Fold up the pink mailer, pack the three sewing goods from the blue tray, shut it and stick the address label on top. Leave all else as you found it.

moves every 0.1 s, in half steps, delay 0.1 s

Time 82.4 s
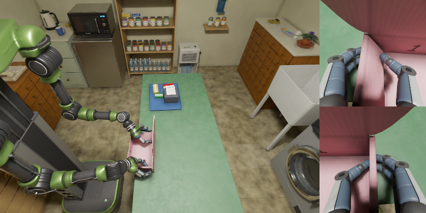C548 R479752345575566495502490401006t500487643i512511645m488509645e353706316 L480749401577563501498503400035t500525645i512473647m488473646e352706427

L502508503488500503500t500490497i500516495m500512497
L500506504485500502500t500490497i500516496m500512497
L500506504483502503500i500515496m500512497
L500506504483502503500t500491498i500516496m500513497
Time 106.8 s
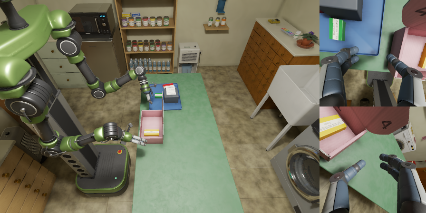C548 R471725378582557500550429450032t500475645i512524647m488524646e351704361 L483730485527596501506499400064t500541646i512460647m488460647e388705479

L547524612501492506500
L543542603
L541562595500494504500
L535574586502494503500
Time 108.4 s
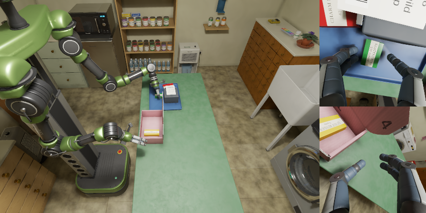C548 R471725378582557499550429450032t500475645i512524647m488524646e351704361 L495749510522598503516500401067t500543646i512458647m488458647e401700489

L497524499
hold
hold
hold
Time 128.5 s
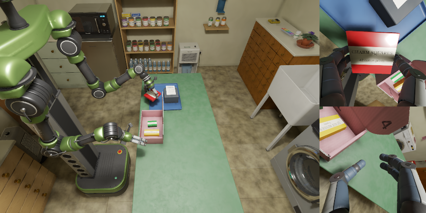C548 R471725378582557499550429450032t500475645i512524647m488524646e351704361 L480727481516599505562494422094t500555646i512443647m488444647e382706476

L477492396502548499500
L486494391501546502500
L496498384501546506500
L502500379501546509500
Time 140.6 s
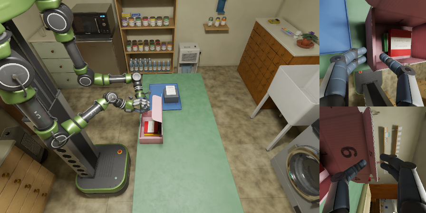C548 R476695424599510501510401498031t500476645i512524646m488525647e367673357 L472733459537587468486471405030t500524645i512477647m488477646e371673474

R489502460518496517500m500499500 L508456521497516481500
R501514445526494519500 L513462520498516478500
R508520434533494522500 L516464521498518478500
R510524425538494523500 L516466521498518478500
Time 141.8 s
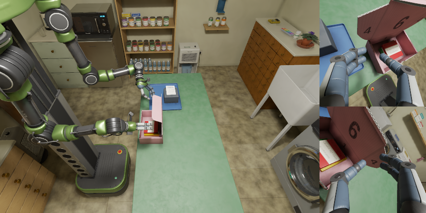C548 R481707390585543530552431449031t500476645i512523647m488524647e356672363 L481715469555567450449480416030t500524645i512477647m488477646e380673478

R518524427540492527500 L523478518496518479500
R526520439540492527500 L530486517496516479500
R534518453538492526500 L533494515496516479500
R541514465538492526500 L539502513498516478500
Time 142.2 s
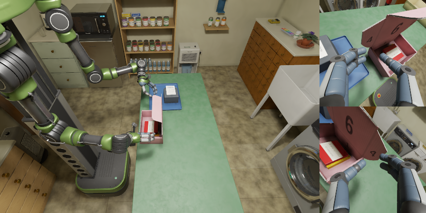C548 R485711379576546545564454438031t500476645i512523647m488524647e370673364 L486712472558558443438485423030t500524645i512477647m488477646e386672481

R548512475538492526500 L542506514498518478500
R549512481539492528500 L545510515498518478500
R550512483539492528500 L547512515498518478500
R552512481539492528500 L549512514498516478500
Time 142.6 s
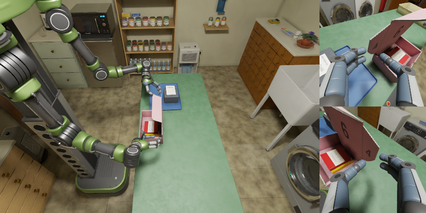C548 R493713376566546559573480434031t500476645i512523647m488524647e388672358 L494713474559549436429493430030t500524645i512477647m488477646e397669486

R550508483537492524500 L545510512498516478500
R535504488525494517500 L529506508
L514502503499506491500
hold
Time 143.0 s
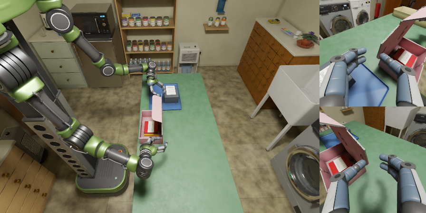C548 R500715374559543569576500435031t500476645i512523647m488524647e402668353 L500715476558543431424500435030t500524645i512477647m488477646e406665491

hold
R496498500500500500500
L498498501
hold
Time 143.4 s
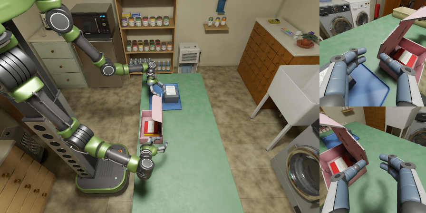C548 R500714374558543569576500435031t500476645i512523647m488524647e402668353 L500714476559542431424500435030t500524645i512477647m488477646e406665491

hold
R500500514502500499500 L496498486
R498502530 L494498471
R497502544 L493498455
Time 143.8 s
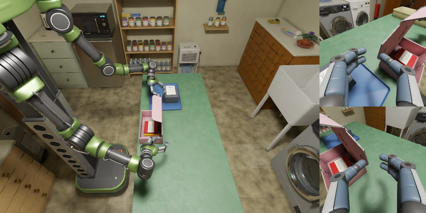C548 R500715376558542569576500435031t500476645i512523647m488524647e402668353 L500715474559542431424500435030t500524645i512477647m488477646e405665490

R496500550 L495498447
R496498554 L495498444
R497498552 L498500447
R497498537 L497500462
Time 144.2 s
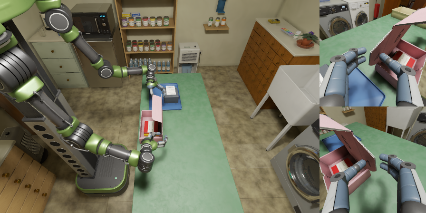C548 R500715384559542569576500435031t500476645i512523647m488524647e400669356 L499715465559542431424500435030t500524645i512477647m488477646e402667486

R498498520
hold
hold
hold
Rt500504500i500496500m500496500 Lt500497500i500504500m500503500
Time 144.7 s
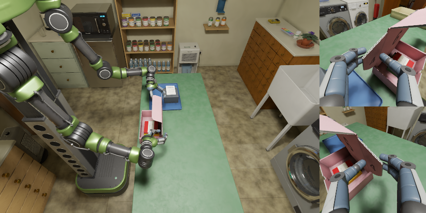C548 R500715387559542569576500435031t500476645i512523647m488524647e399669357 L500715463559542431424500435030t500524645i512477647m488477646e402667485

Ri500495500m500495500 Lt500496501i500505500m500504501
Rt500504500i500495500m500495500 Li500505500
Rt500504500i500495500m500495500 L496498500500498500500t500496500i500505500m500505500
Rt500504500i500495500m500495500 Lt500494500i500505500m500506500
R496498500500502500500t500504500i500495500m500495500 Lt500494500i500505500m500506500
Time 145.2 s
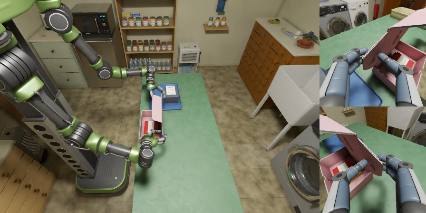C548 R500715387559542569576500435020t500481645i512518647m488518647e399669357 L499715463559542431424500435020t500520646i512483647m488482647e401668485

Rt500504500i500495500m500495500 Lt500495500i500505500m500506500
R496500500t500504500i500495500m500495500 Lt500495500i500505500m500501500
Rt500504500i500495500m500494500 L497498499500498500500t500494500i500505500
R496500500500504500500t500504500i500495500m500499500 L494500499500496500500t500499500i500505500
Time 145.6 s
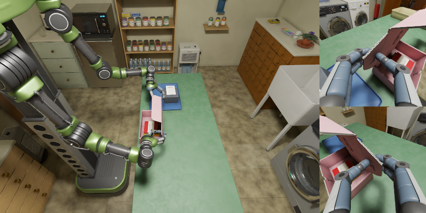C548 R500715387559542569576500435010t500485645i512512647m488513647e399670357 L499715463559542431424500435009t500514646i512489647m488486647e401668485

R487500501500516500500t500505500i500495500 L489500497500484500500i500506500
R477500505500530500500t500499500i500494500m500501499 L479500497500470500500t500499499i500503500m500502499
R470500509500538500500t500503499i500497499m500493498 L470500493500460500500t500491496i500504497m500508497
R465500512500544500500t500509495i500493496m500486495 L465500489500456500500t500484493i500508495m500513495
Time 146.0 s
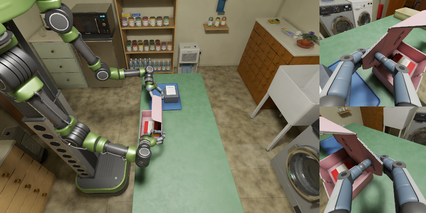C548 R498715387566542562569500427006t500488646i512506647m488515647e389672360 L498715462566543438432500427006t500513646i512493647m488485647e391671481

R466500517500544500500t500516492i500490494m500481493 L466500484500456500500t500480490i500512493m500518492
R468502520502546499500t500517492i500489494m500481492 L468500480499456498500t500483492
R471502525502544499500 L470500474499456498500i500513494m500517493
R471502530502546499500t500514493i500489494 L471502469499454498500
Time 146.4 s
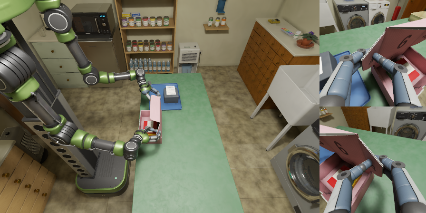C548 R493715389580542543548500412000t500492643i512505645m488511647e372673364 L493715460580543457453500412000t500507643i512494645m488487646e374673475

R475502535500546500500t500512494i500488494 L475502464499454498500t500487494i500514493
R478502537500544500500i500487493 L478502462500456500500i500515493m500513495
R483504537502540499500m500486494 L484502463500460500500
R485506533502534499500 L484506467500466500500m500509496
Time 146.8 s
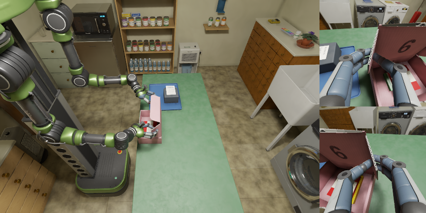C548 R489716395589543518520500402000t500492643i512506645m488507645e360672363 L489715455589543483481500402000t500507644i512493646m488491645e359673473

R480514524501524497500i500485493m500489495 L480514475499476498500
R472524515 L472524485500488496500t500486493i500517492m500507497
R465540508501502490500 L464540492499500491500
R461554506502494485500m500491496 L461554494498508485500i500516493
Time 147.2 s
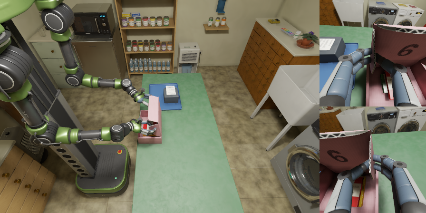C548 R486717397591541508509500400000t500492643i512507645m488507645e355671360 L486717453591541493492500400000t500507644i512492645m488492645e353672474

R464568503503490475500i500486494 L465568496497512476500i500514495
R472574501503488467500 L473574498496512467500
R481574500504490462500 L481576500495510463500i500516494
R486568497504494462500 L487568501494506461500t500487493i500519492
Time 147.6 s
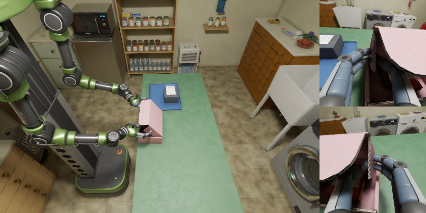C548 R479727397596526514514500401000t500492643i512507644m488507645e355672361 L479727453596526487487499401000t500506644i512491645m488491645e354672473

R491546496504498472500 L491546501496504472500
R494520499
R502494499499496503500 L502494499502504503500
R507476500498494515500 L506476499505506516500
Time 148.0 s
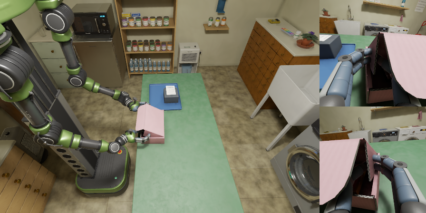C548 R478733396598511515515500401000t500492644i512506644m488507646e360673362 L478733453598511485485499401000t500506644i512492645m488491645e359673473

R512466500496496524500 L511466498505504523500
R513464499494498525500 L513464499504504526500
R512474500496498519500 L509474499503502519500
hold
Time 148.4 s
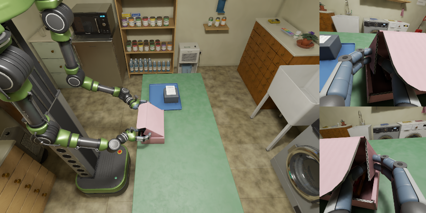C548 R480729396596522517517500401000t500492644i512506644m488507645e356672362 L480728453596523484483499401000t500507644i512492645m488491645e355672472

R501494502
hold
hold
L499500498
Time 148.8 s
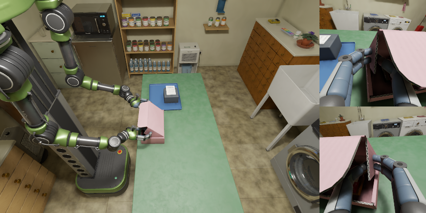C548 R480728396595526517517500402000t500491644i512507645m488507645e355672362 L480727453595526484483499401000t500507644i512492645m488491645e354672472

Rt500507497i500493498m500495498 Lt500493497i500509497m500504499
Rt500499500i500499500m500499500 Lt500501500i500501500m500501500
Rt500498500i500501500m500502500 Lt500502500i500499500m500498500
Rt500497500i500503500m500503500 Lt500503500i500497500m500497500
Rt500497500i500504500m500504500 Lt500503500i500497500m500496500
R500500500t500496500i500504500m500504500 Lt500507500i500494500m500494500
Rt500498500 Lt500507501i500494501m500495501
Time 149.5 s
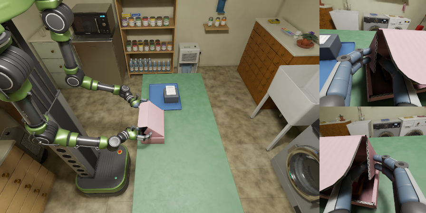C548 R480728396595526517518500402007t500487644i512511645m488511646e355672362 L480727453595526483483499401007t500512644i512487646m488487645e354672472

Lm500497501
Rt500498500i500502500m500503500 Lt500503501
Rt500497501i500503501m500503501 Li500499500
R491496501t500497501i500504501m500503500 L491496501t500501500m500499500
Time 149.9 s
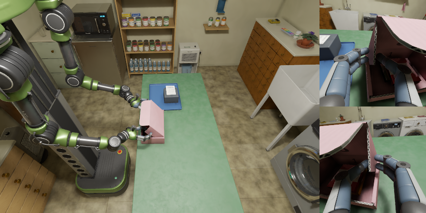C548 R480728396595526517518500402011t500485644i512513645m488514646e355672362 L480727453595526483483499401016t500517645i512483647m488484646e355672472

R477492500t500497501m500502500 L477492500t500501500
R451486500i500502501m500502501 L449486501
R415476499m500501501 L414478502
R409476498i500501501 L412474503
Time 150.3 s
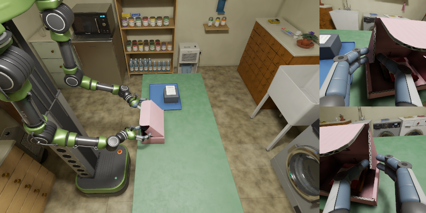C548 R476727396595526517518500402017t500482645i512516646m488517646e348670361 L475726453595526483483499401018t500518645i512483646m488483646e347671471

R435482498 L437482502
hold
hold
hold
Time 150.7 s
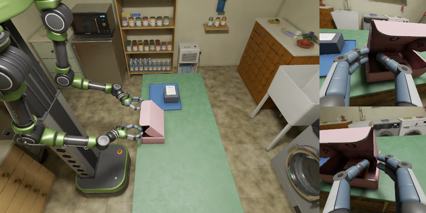C548 R465723396595525517518500402018t500482645i512517647m488517647e341668359 L465723453595526483483499401018t500518645i512483646m488483646e340668470

hold
hold
hold
R496498500 L496498500
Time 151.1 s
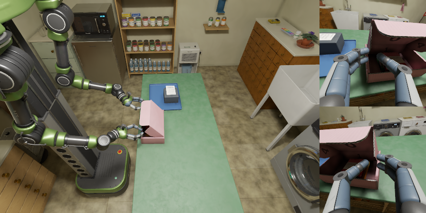C548 R466724396595526517518500402018t500482645i512517647m488517647e341668359 L466724454595526483483499401018t500518645i512483646m488483646e340668470

R496500500
hold
hold
hold
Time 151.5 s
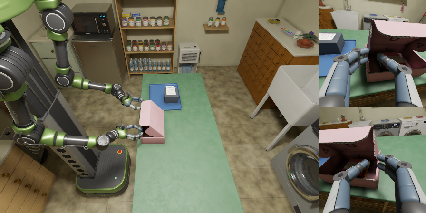C548 R465724396595526517518500402018t500482645i512517647m488517647e341668359 L465723454595526483483499401018t500518645i512483646m488483646e340668469

hold
hold
R501494476500490500500t500491501i500508500m500509500 L500494531502516499500t500509500i500491500m500492500
R502492451500478500500t500489501i500511500m500511500 L503492564502530499500t500511500i500489500m500489500
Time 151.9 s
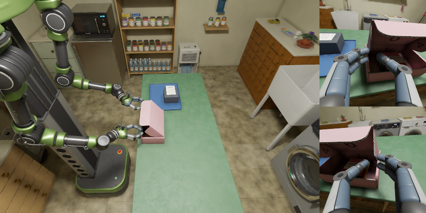C548 R465724395595525519519500402020t500481645i512518647m488518647e341668360 L465723454595526481481500402020t500519645i512482646m488482646e341669469

R502492432500468500500t500490500 L504490589500540500500
R502494428498466501500 L506492593499542503500
R501494431498468501500 L512492582501536506500
R501490438498470501500 L520490565505526511500
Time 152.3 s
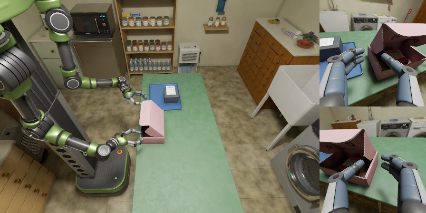C548 R466722384590525536537500407039t500471645i512528647m488527647e348670371 L466722468588526460459500409039t500529645i512472647m488472646e357672466

R499484449495476503500 L535490541506512517500
R497478462493482507500 L550488523509500525500
R494472475488488510500 L566488511510492531500
R494466487482492513500 L575488507513486536500
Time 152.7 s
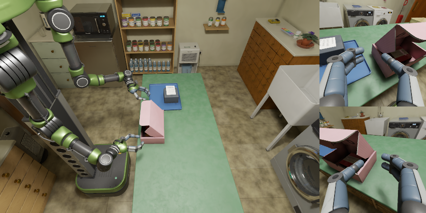C548 R466719377584530545548498412040t500471645i512528647m488528647e355671372 L474721474582539459456498410040t500529645i512472647m488472646e365673471

R494458499478496514500 L583488505514482538500
R495452508475500516500 L585486503516480540500
R493448511472502520500 L584488502516480540500
R494446513472502520500 L582488498514482538500
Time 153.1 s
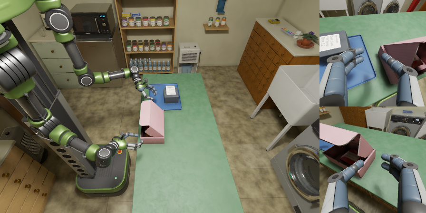C548 R465711378579547540550489414040t500471645i512528647m488528647e351670373 L490719475573563473468497405040t500529645i512472647m488472646e374673475

R495446515472502520500 L574494487515484535500
R499448517471502518500 L567500472514484534500
R503454524473502517500 L566508447515484535500
R507460533473502517500 L568518424513482536500
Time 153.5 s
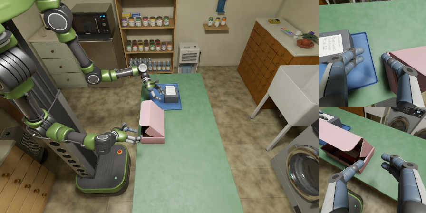C548 R465704380574559531550482416040t500471645i512528647m488528647e349670370 L501720472561577484476499403040t500529645i512472647m488472646e387672478

R516464549474502519500 L570522409514482538500
R525466562474502519500 L569524403514482538500
R532468574474502519500 L558524404513484532500
R533468579474502519500 L544528409509488525500
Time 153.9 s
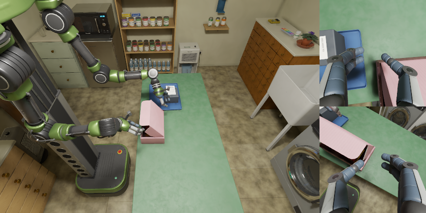C548 R469699390567572520552474418040t500471645i512528647m488528647e356672363 L513725456544590497486503401040t500529645i512472647m488472646e405667474

R532466581471502518500 L520536405505492516500
R530468582472502520500 L500542398
R528472579476502518500 L488544399
R523478575479500516500 L484546406
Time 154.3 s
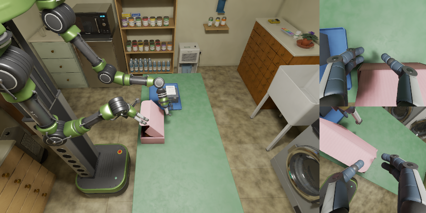C548 R474694403559581506554467423040t500471645i512528647m488528647e373673364 L515732440537593500490505401040t500529645i512472647m488472646e412664468

R516490575485500510500 L481546429
R510504576490500506500 L480550453
R504516582 L478548476
R501522584 L478542491
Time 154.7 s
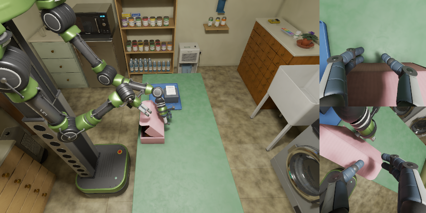C548 R477694416555584500555463425040t500471645i512528647m488528647e383673369 L513740430537593500490504401040t500529645i512472647m488472646e412663465

R497518563 L480526498
hold
R497502511 L496502500
hold
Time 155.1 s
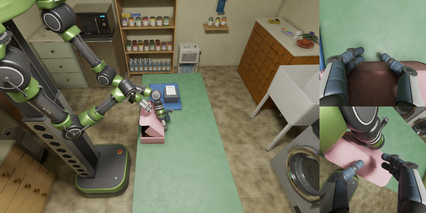C548 R477697424555584500555463425040t500471645i512528647m488528647e385672371 L510744429538593500490504401040t500529645i512472647m488472646e411664465

hold
hold
hold
hold
L498496501
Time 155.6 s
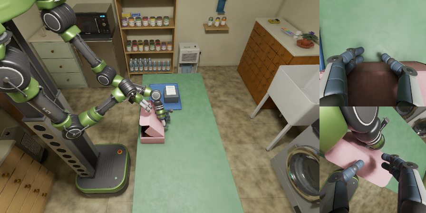C548 R477697424555584500556464425040t500471645i512528647m488528647e385672371 L511744429538593500490504401040t500529645i512472647m488472646e411664465

hold
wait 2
R497502499t500496500i500504500m500504500 L497500499t500504500i500496500m500496500
R496506500t500488500i500512500m500513500 L496500500t500513500i500487500m500487500
R496510500500498500500t500481500i500520500m500520500 L494500501t500521500i500479500m500480500
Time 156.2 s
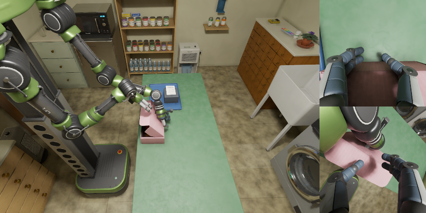C548 R477697424555584500556464425047t500467645i512531647m488531647e385672371 L511744430538593500490504401047t500533646i512469647m488468646e411664465

R494512501 L494500501t500521500i500478500m500479500
R496528500t500490500 Lm500485500
R498546501
R503558501 Lt500503500
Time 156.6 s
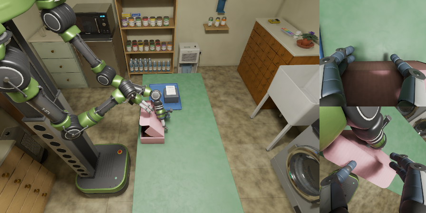C548 R476701424555584500556464426079t500452645i512548647m488547647e384672370 L510744430538593500490504401088t500553646i512448647m488448647e411664465

R507564500 Lt500502500i500499500
R506564499
R502564499t500499500
R497562499t500499500
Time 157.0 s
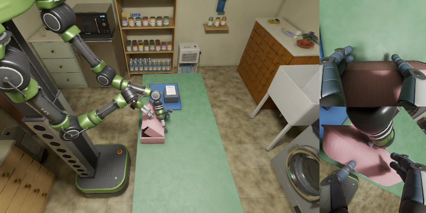C548 R477712424554584501556464426080t500451645i512548647m488548647e383673369 L510744430538593500490504401090t500554646i512447647m488447647e411664465

R493562500
R491558501 Lt500501499
R487552501
R487546501
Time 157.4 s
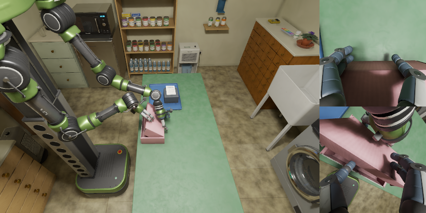C548 R476722424554584501557464426081t500450645i512548647m488549647e381673368 L510744430538593500490504401090t500554645i512447647m488447647e411664465

R486540500 Lt500501500
R487536499
R487534499t500501501m500498500
Rm500498500
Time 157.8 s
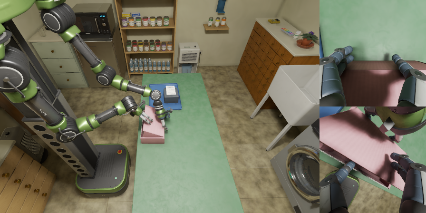C548 R474728424555584500557463426084t500449645i512548647m488551646e379673367 L510744430538593500490504401091t500555645i512447647m488447647e411664465

R494514499t500506500i500497499m500495500
Rt500508500i500496500m500494501
hold
hold
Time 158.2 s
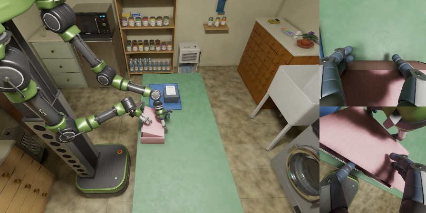C548 R473730425555583500556463426081t500450646i512544647m488551646e378673367 L510744430538593500490504401091t500555645i512447647m488447647e411664465

Lt500499500
R496502498502502511500
R491504496503504527500
R485508495504506540500t500503500i500501500m500495501 Lt500499501
R483512496504504547500t500501500i500502500 L498498501500500500500
